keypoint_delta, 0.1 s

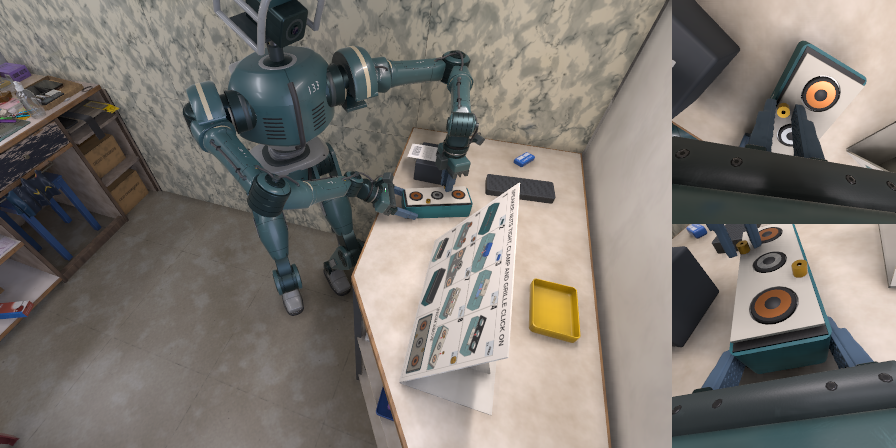R 188 813 802, 89 46 -1, -1 0 -100, 80. L 294 756 828, -1 100 0, 24 0 -97, 19. Base. Camera 830, -4 74 67, 100 6 0

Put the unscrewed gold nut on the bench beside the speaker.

R500502500500498489501498509 L501500500484500499514500501 B500500500
